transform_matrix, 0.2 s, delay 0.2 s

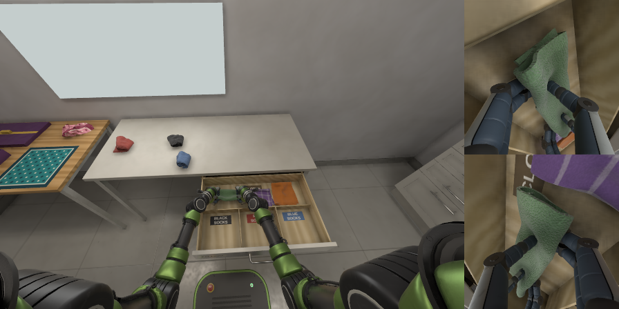R 565 -68 701, 36 22 -91, -83 -38 -42, 13, tips 0 -16 144, 12 15 146, -12 15 146. L 565 66 701, 35 -24 -91, 80 -43 42, 9, tips 0 16 145, 12 -10 146, -12 -10 146. Base. Head -3 49. Camera 111 -4 1606, 66 -3 -75, -5 -100 0
right matrix: 0.434 -0.825 0.361 0.565 -0.900 -0.377 0.219 -0.068 -0.045 -0.420 -0.906 0.701; gripper: 0.013; thumb: 0.000 -0.016 0.144; index: 0.012 0.015 0.146; middle: -0.012 0.015 0.146
left matrix: 0.493 0.798 0.347 0.565 0.869 -0.432 -0.241 0.066 -0.042 0.421 -0.906 0.701; gripper: 0.009; thumb: 0.000 0.016 0.145; index: 0.012 -0.010 0.146; middle: -0.012 -0.010 0.146
base: 0.000 0.000 0.000
head: -0.049 0.849

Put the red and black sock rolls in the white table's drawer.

right matrix: 0.432 -0.854 0.290 0.557 -0.901 -0.394 0.182 -0.069 -0.041 -0.340 -0.940 0.701; gripper: 0.046; thumb: 0.000 -0.032 0.145; index: 0.012 0.032 0.147; middle: -0.012 0.031 0.146
left matrix: 0.480 0.830 0.284 0.558 0.876 -0.437 -0.203 0.065 -0.045 0.347 -0.937 0.701; gripper: 0.047; thumb: 0.000 0.033 0.146; index: 0.012 -0.031 0.147; middle: -0.012 -0.032 0.147
head: -0.051 0.851
